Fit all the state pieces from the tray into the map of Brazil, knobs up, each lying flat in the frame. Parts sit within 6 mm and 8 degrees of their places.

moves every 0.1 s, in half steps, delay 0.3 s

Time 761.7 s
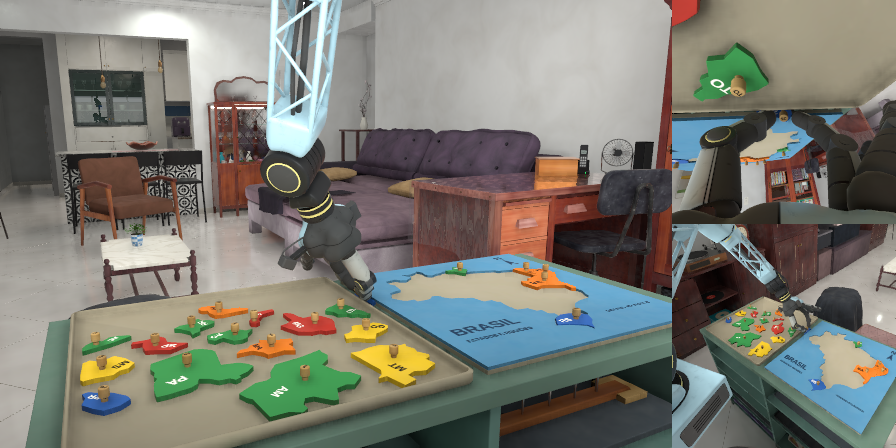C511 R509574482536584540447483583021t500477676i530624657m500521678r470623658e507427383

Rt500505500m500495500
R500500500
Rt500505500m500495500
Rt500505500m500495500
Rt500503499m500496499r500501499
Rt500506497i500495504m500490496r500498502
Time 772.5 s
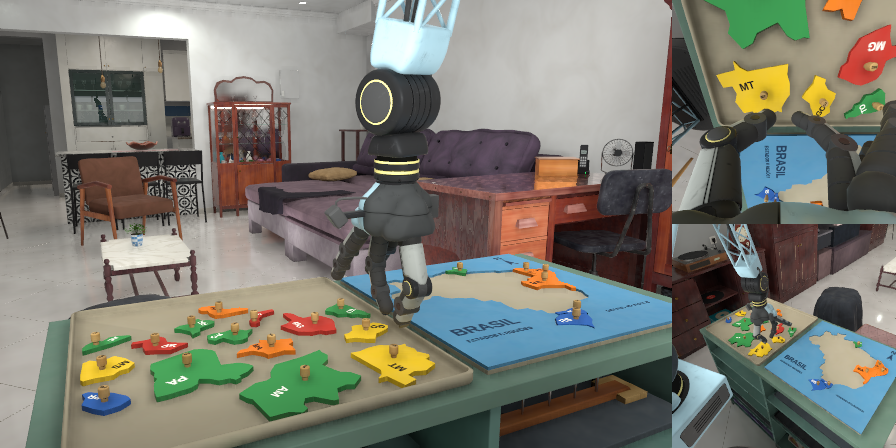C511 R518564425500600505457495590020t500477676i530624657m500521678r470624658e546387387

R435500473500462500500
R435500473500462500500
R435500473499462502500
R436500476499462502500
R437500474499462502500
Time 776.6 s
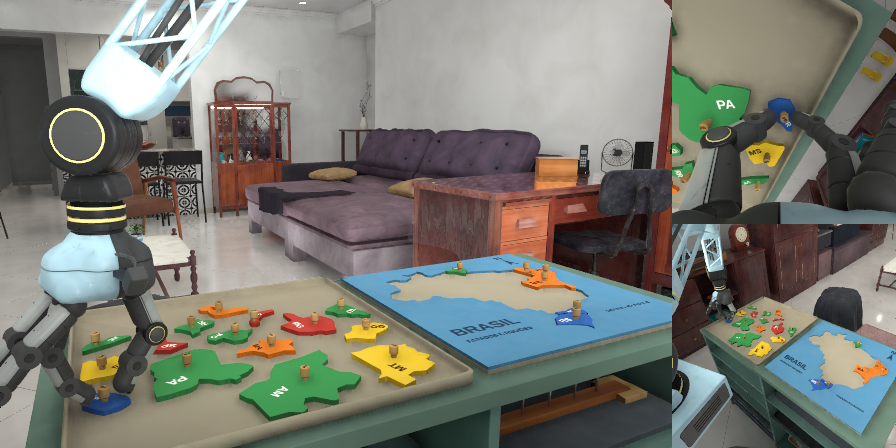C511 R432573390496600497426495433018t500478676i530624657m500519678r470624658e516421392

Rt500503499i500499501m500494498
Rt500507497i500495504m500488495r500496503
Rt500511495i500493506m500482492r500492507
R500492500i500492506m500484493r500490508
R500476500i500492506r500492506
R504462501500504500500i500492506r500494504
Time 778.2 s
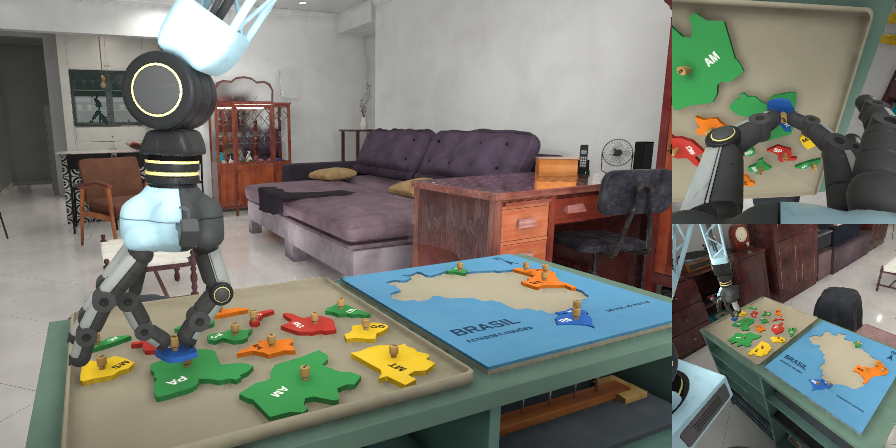C511 R453562400495600498407494463006t500484675i530599674m500513677r470604673e530403391

R592500541501536498500r500498501
R592500541501536498500
R593500544500538500500
R594500542500538500500r500498501
R594500542499538497500
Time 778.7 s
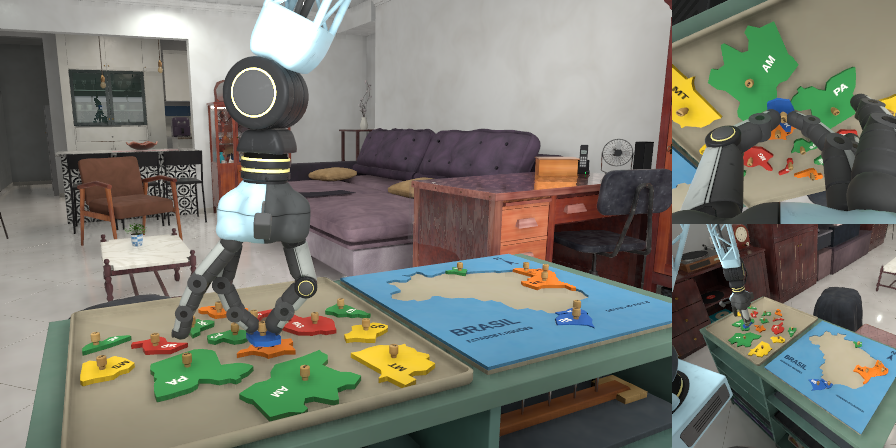C511 R481562412494600500400494502006t500484675i530595676m500513677r470602674e543393392

R593500544499538497500
R591500543501536498500
R591500543501536498500
R592500541500538500500
R594500542500538500500
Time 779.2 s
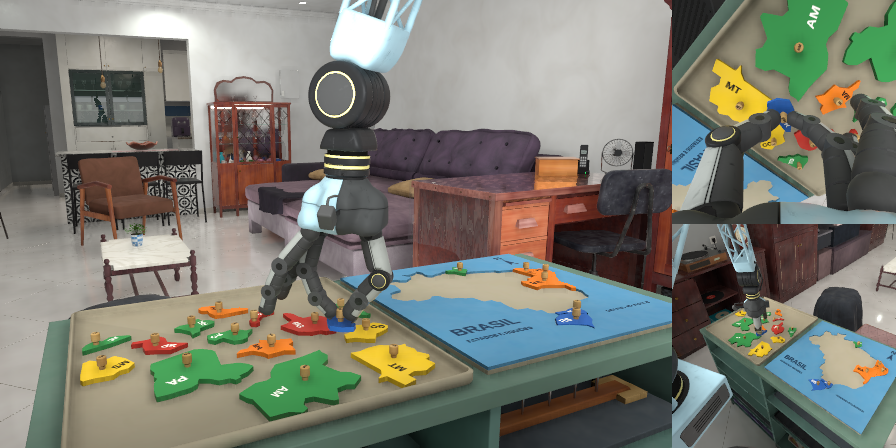C511 R506562424495600502407494537006t500484675i530595676m500513677r470600675e553388396

R594498542501536498500
R591500543501536498500
R591500543500538500500
R593500544500538500500
R593500544501538498500
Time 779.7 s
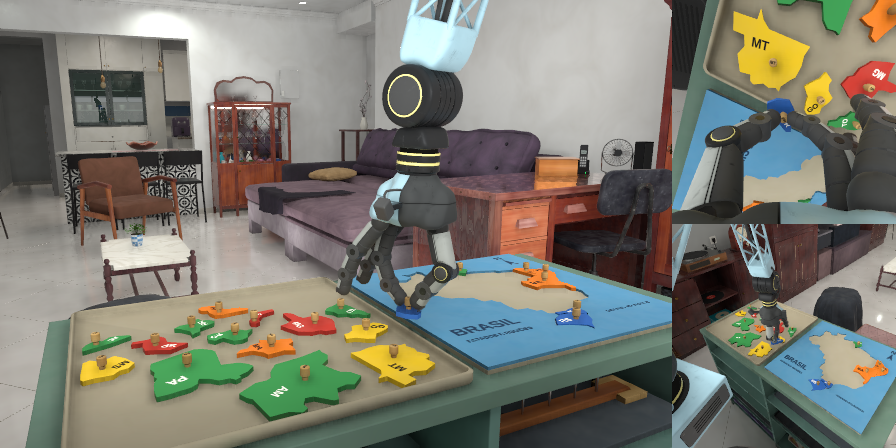C511 R531562436496600504425495566006t500484675i530595676m500513677r470600675e565386400

R592500541501538498500
R592500541500536500500
R593500544500538500500
R591500543501538498500
R590502541501538498500
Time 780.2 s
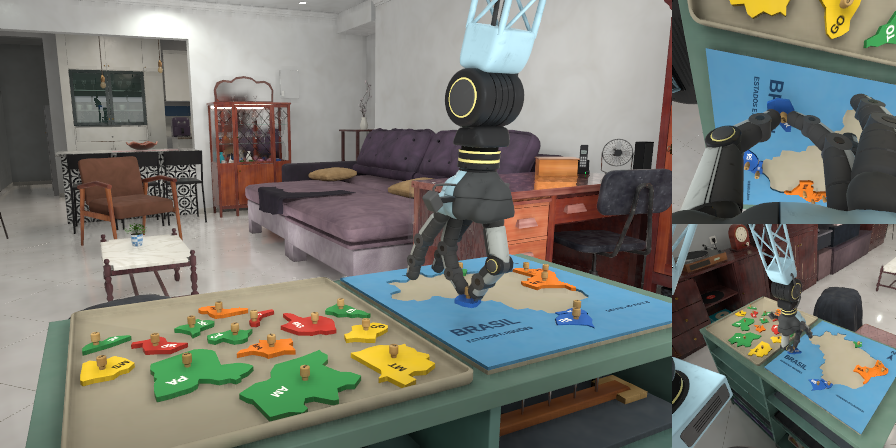C511 R556562447497600505453495588006t500484675i530595676m500513677r470600675e578385406

R592504541501538498500
R587510542500536500500
R577514536500536500500
R561514527501532498500
R542510519503524499500
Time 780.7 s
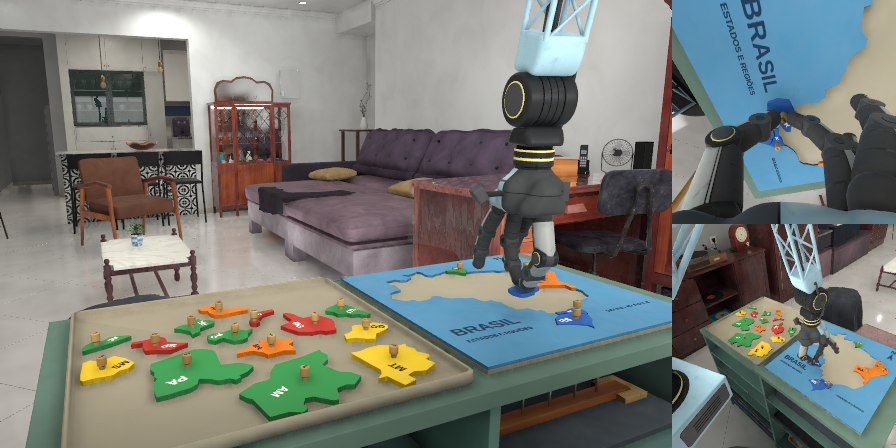C511 R581563458499600505487495599006t500484675i530595676m500513677r470600675e589387412

R524508512503516499500
R510504503500508500500
hold
hold
hold
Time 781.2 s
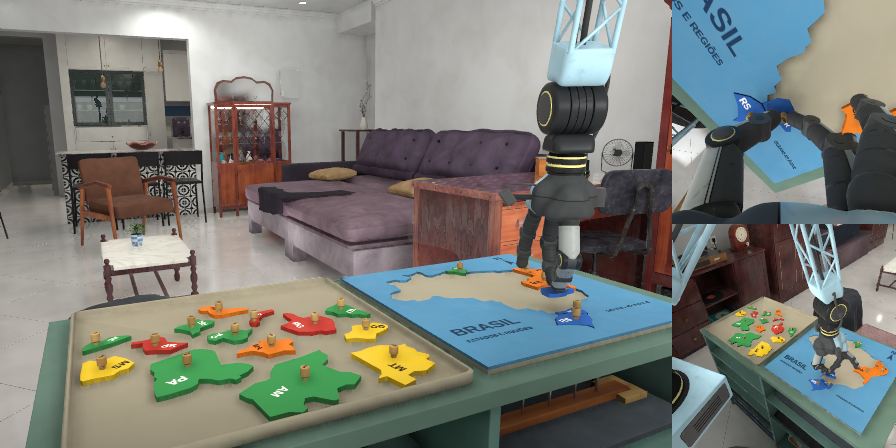C511 R593566464501600506509494599006t500484675i530595676m500513677r470600675e593389416

R498516499500498500500
R496530499502498501500
R497532501502498501500
R500524500
R501514498500502500500
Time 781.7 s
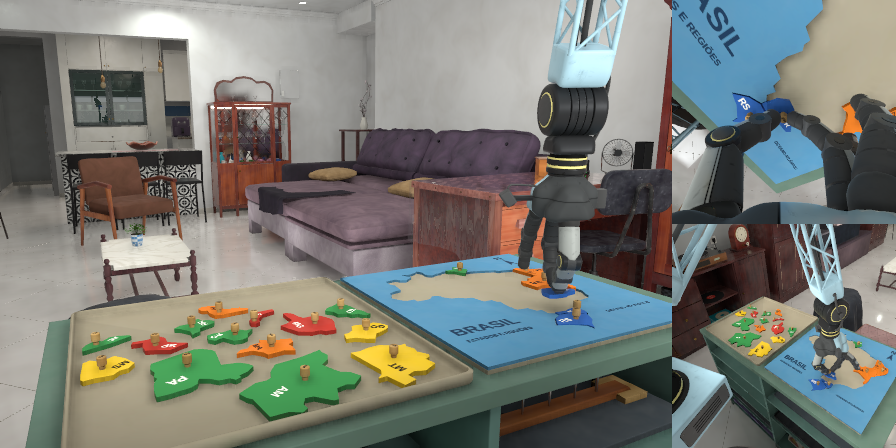C511 R593568464501600505510495599006t500484675i530595676m500513677r470600675e593391419

R501506498500506500500
R500504494500510500500
R500502492500512500500
R499502496500508500500
R499500497
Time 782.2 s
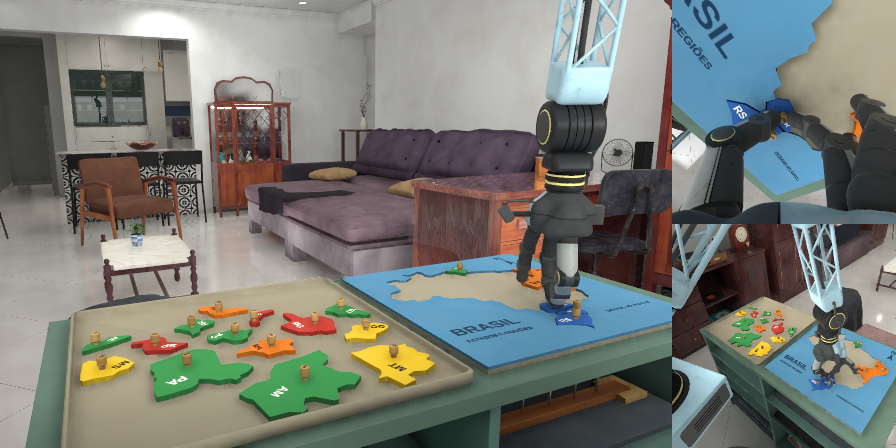C511 R592573464501600506512494599006t500484675i530595676m500513677r470600675e592394421

hold
hold
Rt500507497m500488495r500499500
Rt500502499m500496498
Rt500499500m500501500r500501500
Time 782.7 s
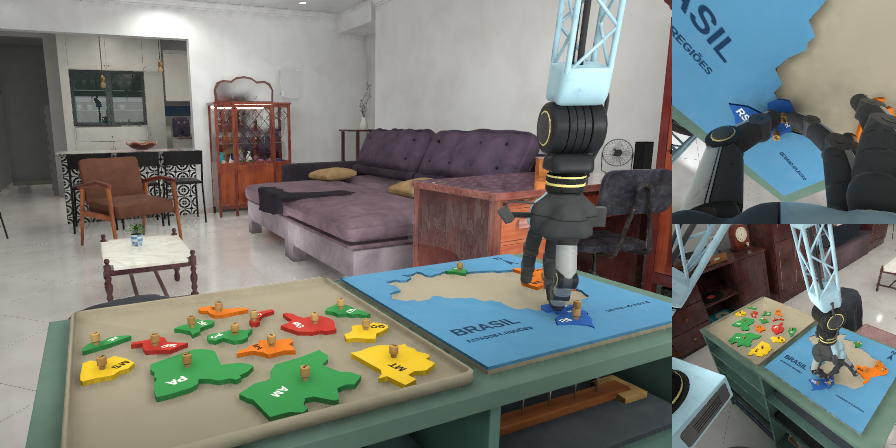C511 R593573463501600506517494598006t500484675i530595676m500513677r470600675e591394421

Rr500501500
Rt500499500
Rt500499500m500500499
Rt500496500i500502499m500503500r500501499
Rt500496500m500504500
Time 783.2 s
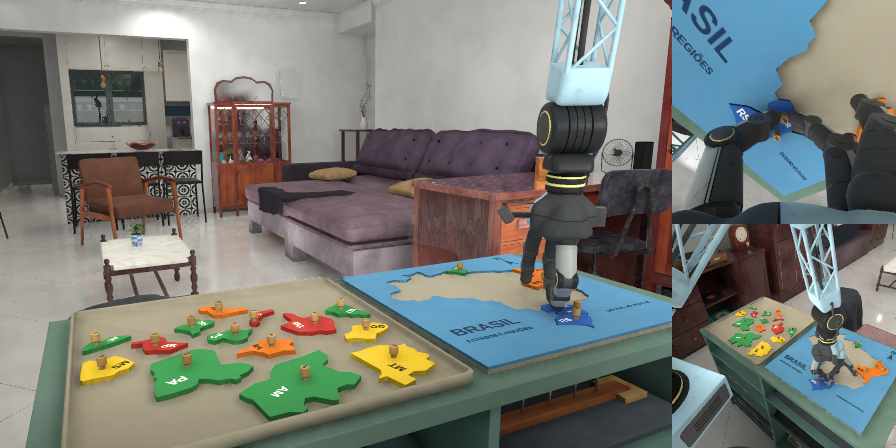C511 R592573463501600506517494598010t500483675i530595676m500516678r470600675e591394421

Rt500497500
Ri500510495r500509495
R500498500t500499500i500515492m500501500r500516490
R500484500t500498501i500521488r500516490
R498470499i500517488m500501501r500512491
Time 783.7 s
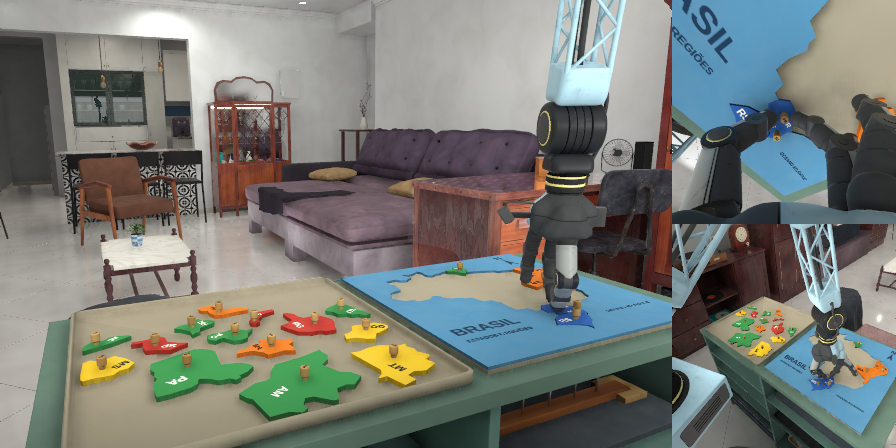C511 R592573463501600506517494598017t500479675i530597675m500519678r470601674e591394421

R492462500500494500500i500512491r500508493
R480464498500486500500i500506495
R453474496500478500500i500503497r500509492
R425486493500474500500i500505496
R404494493500474500500i500505496
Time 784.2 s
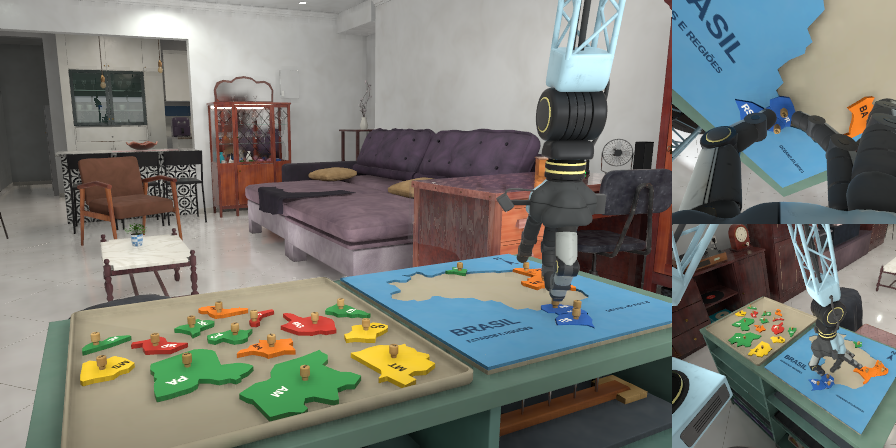C511 R590566463500600506512494599020t500477676i530619662m500521678r470617663e591389415

R397498493500472500500i500505496r500504496
R396500491500472500500i500504497r500502498
R394500490500472500500
R394500492500472500500r500503497
R394500490499474502500
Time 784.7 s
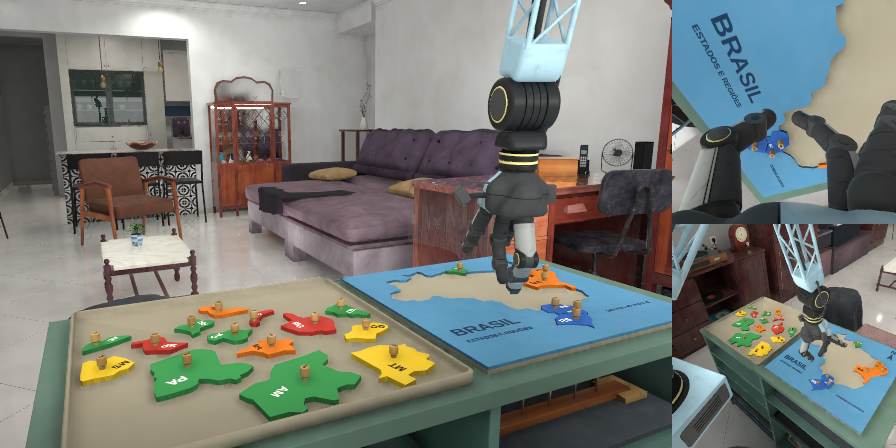C511 R569564461499600506489494599020t500477676i530624658m500521678r470623658e581388412

R394500490499474502500
R396500491500472500500
R394500492500472500500
R394500492500472500500
R396500491499472502500
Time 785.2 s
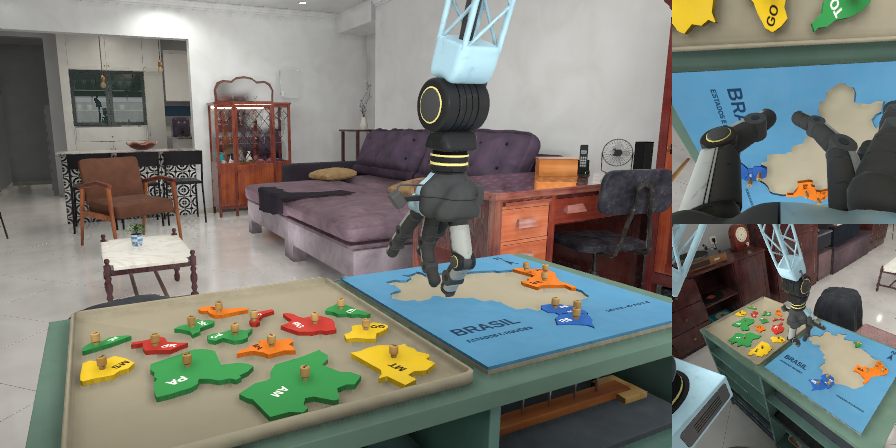C511 R540564458498600505465494593020t500477676i530625657m500521678r470623659e566391408

R394498490499472502500
R396500491500474500500
R394500492502474501500
R394500492501472503500
R396500491499472502500
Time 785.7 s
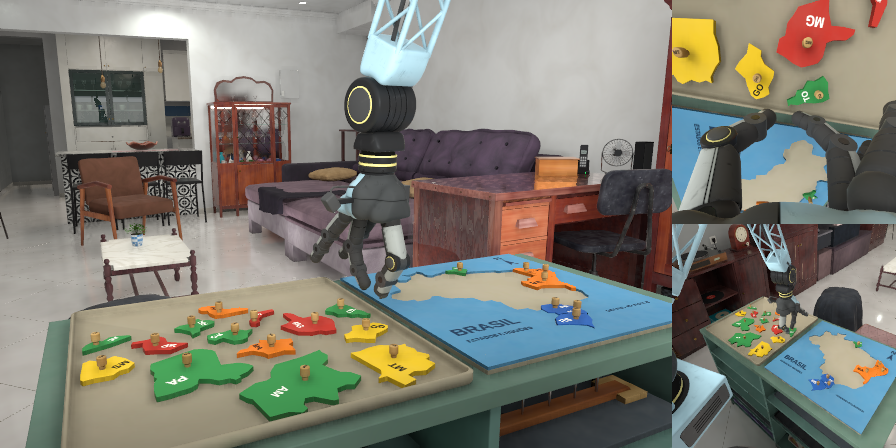C511 R512564456497600504441495581020t500477676i530625657m500521678r470623659e553396406

R395502493500472500500
R396508491500472500500
R406512492502474501500
R420512494501476503500
R441512494499480502500
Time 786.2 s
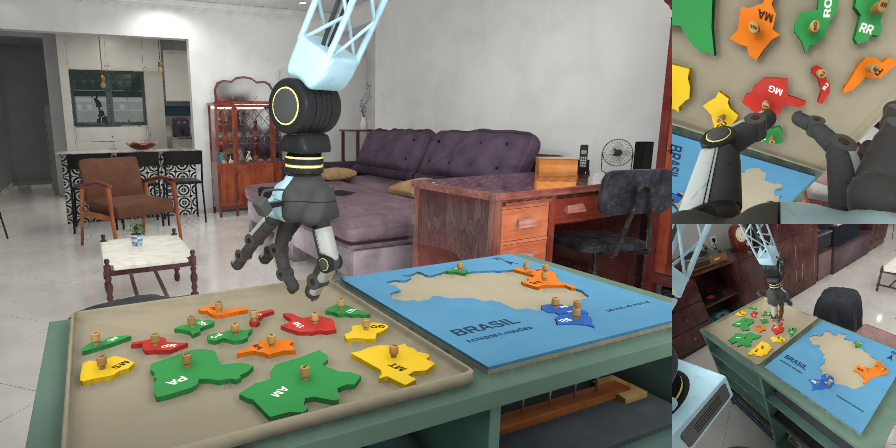C511 R483564454496600503422495563020t500477676i530625657m500521678r470623659e541403404

R463510497499484502500
R484506499
hold
hold
hold
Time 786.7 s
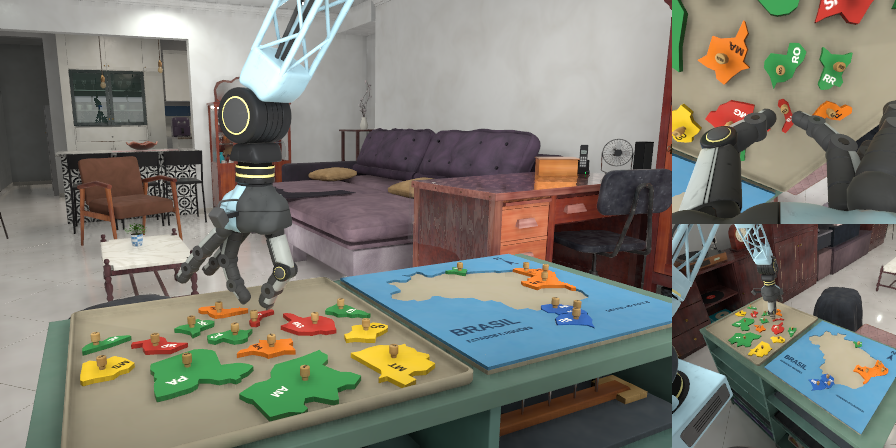C511 R466568452495600502412495547020t500477676i530625657m500521678r470623659e533412406

R501512498
R501524498
R500528500
R499520502
R500510500
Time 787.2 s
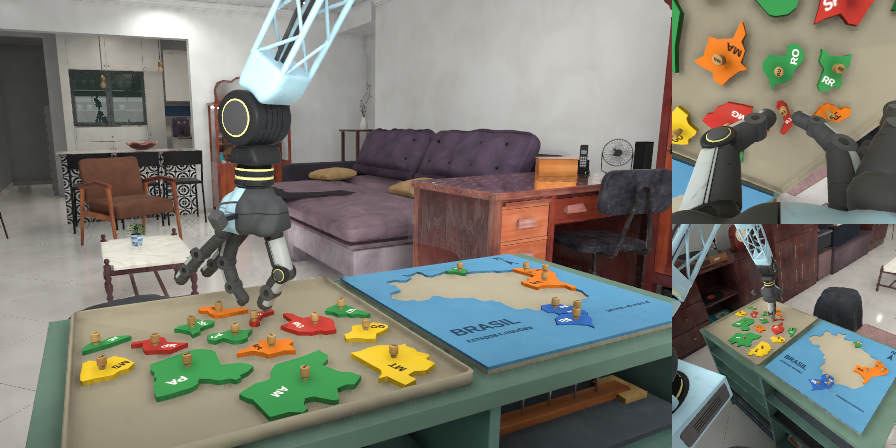C511 R466569452495600502412495547020t500477676i530625657m500521678r470623659e533413406

hold
hold
hold
Rt500504500m500495500r500502498
Rt500505500m500494500
Rt500505500m500494500
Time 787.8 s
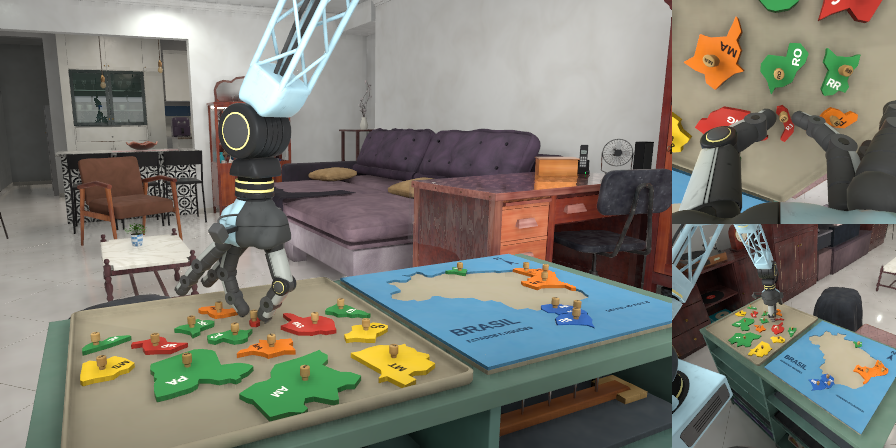C511 R466573452495600502412495547020t500477676i530625657m500521678r470623659e532416407

Rt500505500m500495500
Rt500502499m500496498
Rt500506498i500496504m500490496r500501499
Rt500509496i500493506m500484493r500497503
Rt500511496i500493506m500483493r500493506
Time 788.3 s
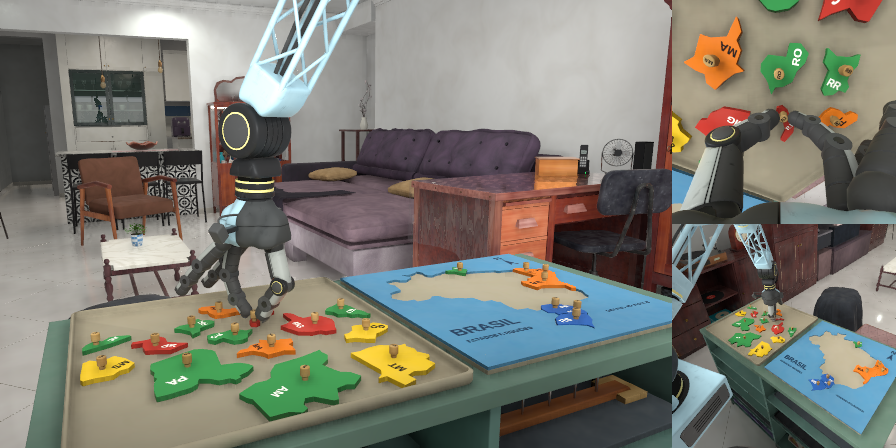C511 R466573452495600502412495547009t500482676i530625657m500515679r470622660e532416407

R500492500i500492506m500483493r500492506
R500476500t500511496i500492506r500492506
R502462501500496500500i500492506r500493505
R508456502502488501500i500492505r500493504
R521460507500478500500i500492505r500495503e539470510
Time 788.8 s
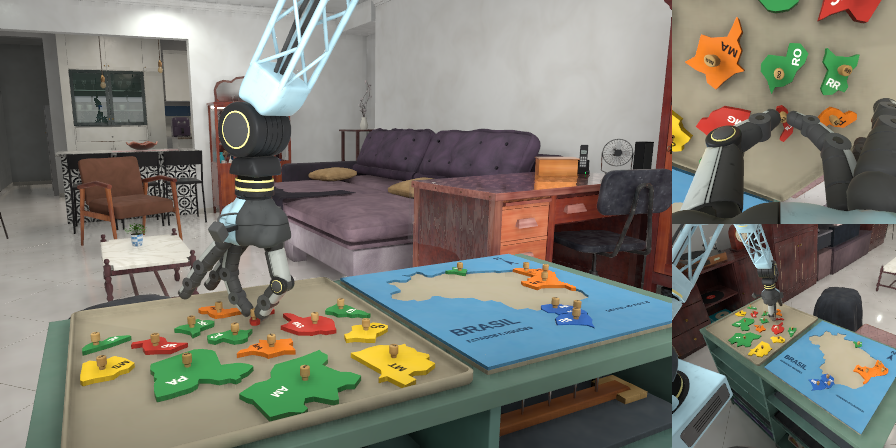C511 R466572452495600502412495547006t500483675i530616664m500513678r470614666e532415407

R539470510500470500500i500492505r500496503e550474522
R554482515500464500500i500492505r500494503
R560492515498462499500r500496502
R564498516498462499500m500484493r500499500
R566502516500462500500t500510496i500499500r500498501
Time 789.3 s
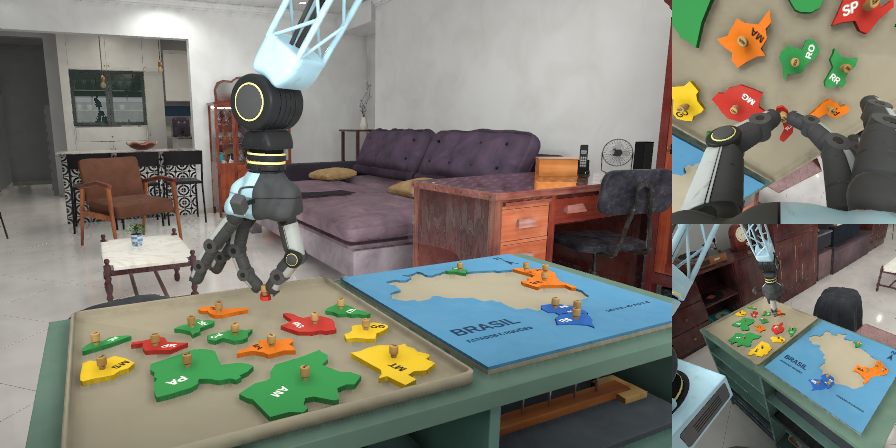C511 R472562454494600502405494530006t500483675i530604672m500513678r470606671e540408408

R565500514500462500500
R564498516498464499500i500499500r500496502
R566500518498464499500i500497501
R566500516500462500500
R564500516500462500500i500497501r500498501
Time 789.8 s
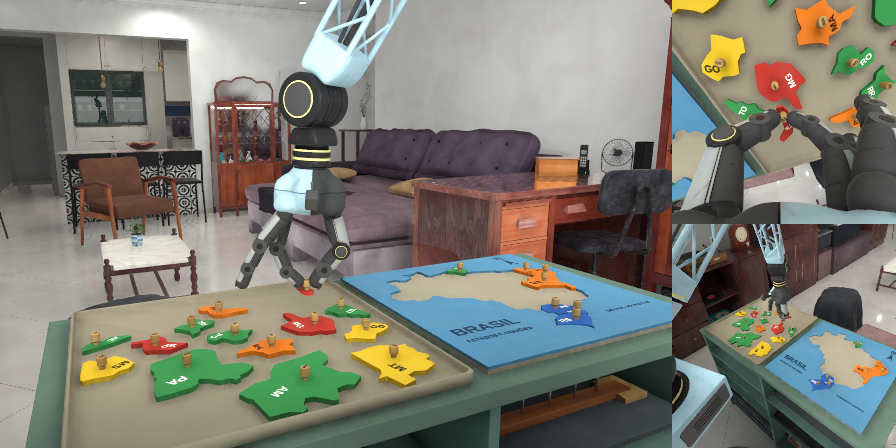C511 R491562458494600499401494492006t500483675i530599675m500513678r470600674e557404417

R564500516499464497500
R564502516499464497500
R565500514500462500500
R564500516500462500500
R564500516500464500500
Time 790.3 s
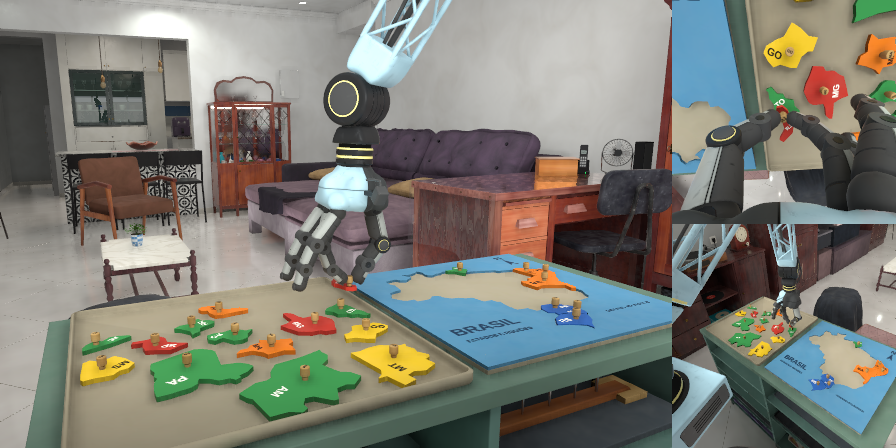C511 R509562462495600497410495458006t500483675i530595676m500513678r470598675e572403424

R564502516498464499500
R564498516500462500500
R566500516500462500500
R564500516500464500500
R549500511499472497500
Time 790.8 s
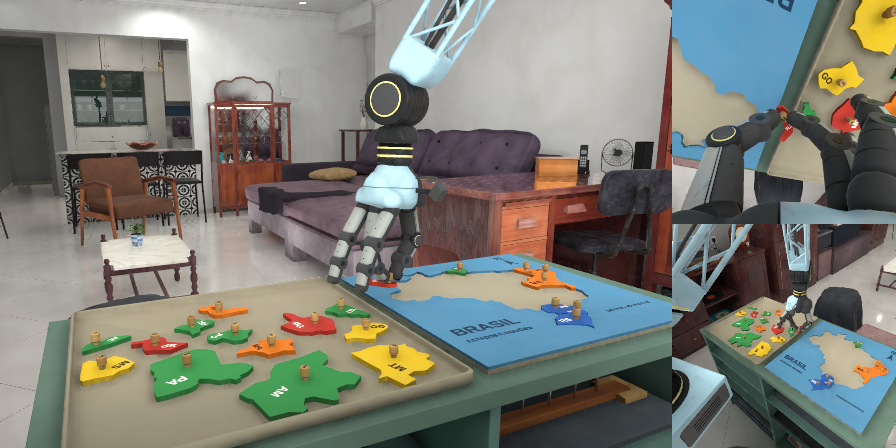C511 R524562466496600496428494431006t500483675i530595676m500513678r470598675e585402427

R524500505
R504500501500498500500
R500500500500500500500
hold
hold
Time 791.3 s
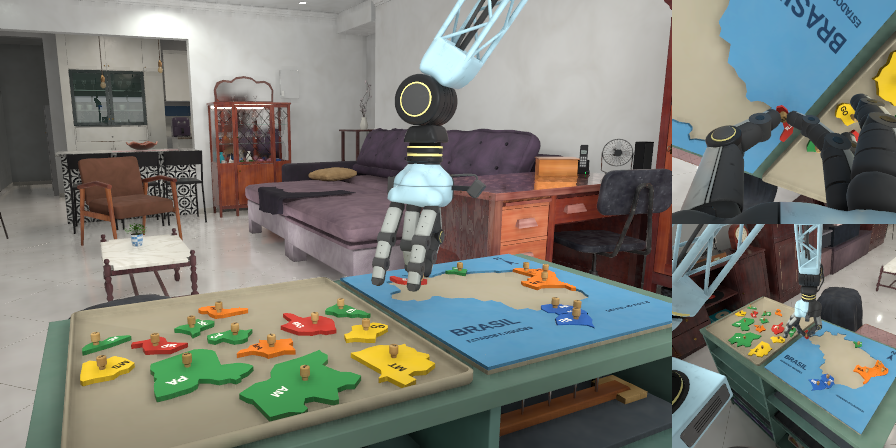C511 R536562469497600495446494416006t500483675i530595676m500513678r470598675e597403430

R525500506500484500500
R553500512500468500500
R568500517500462500500
R564500516500462500500
R562500515500462500500
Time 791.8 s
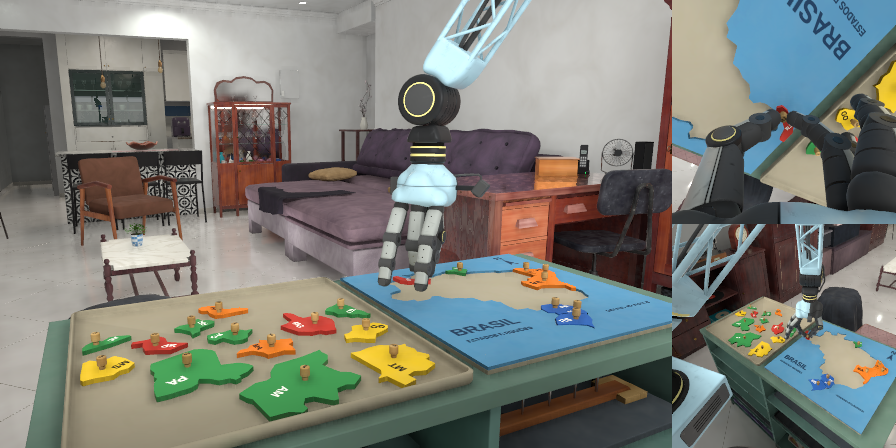C511 R540562470498600494453494412006t500483675i530595676m500513678r470598675e599403430

R566500516500464500500
R566500516500464500500
R563500513500462500500
R563500513500462500500
R564500516500462500500
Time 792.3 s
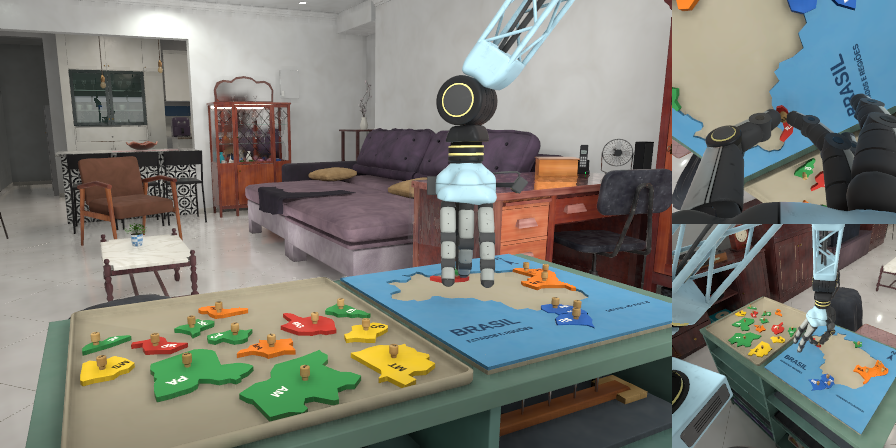C511 R559562474500600494490494401006t500483675i530595676m500513678r470598675e617404431

R566500516501464498500
R565500514501464498500
R563500513500462500500
R564500516500462500500e561512494
R564500516500464500500
